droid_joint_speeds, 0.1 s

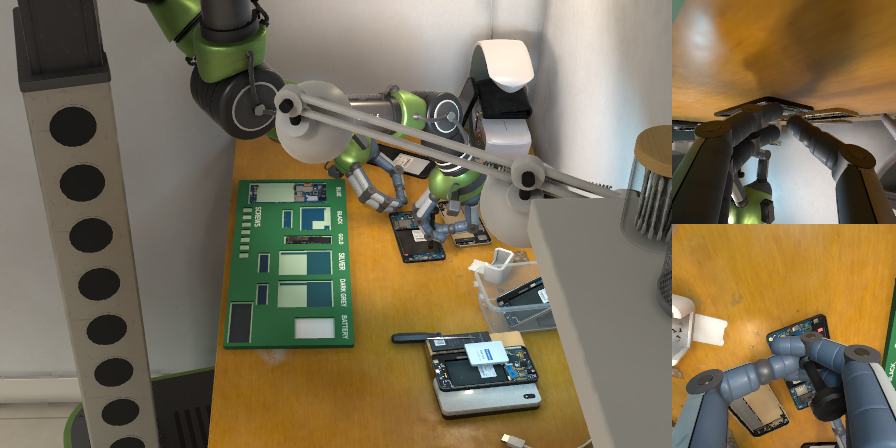R joints -16 -3 78 -21 -52 -133, 430 -138 45, -17 7 -98, -92 35 19, 0, tips 0 4 125, 12 -1 128, -12 4 128. L joints -32 -12 59 -131 -27 26, 406 12 27, 48 -67 -57, 84 54 7, 4, tips 0 11 146, 12 -9 147, -12 -10 147. Torso joints 792. Base. Camera -116 -1398 1054, 23 78 -58, 96 -28 0

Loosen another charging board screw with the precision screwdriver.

[0.03, -0.04, 0.05, 0.27, 0.08, -0.47, 1.00, 0.000, 0.000, 0.000, 0.000, 0.000, 0.000, 0.000, 0.000, 0.000, 0.00, 0.00, 0.00, 0.00, 0.00, 0.00, 0.96, 0.000, 0.000, 0.000, 0.000, 0.000, 0.000, 0.000, 0.000, 0.000, 0.000, 0.000, 0.000, 0.00]
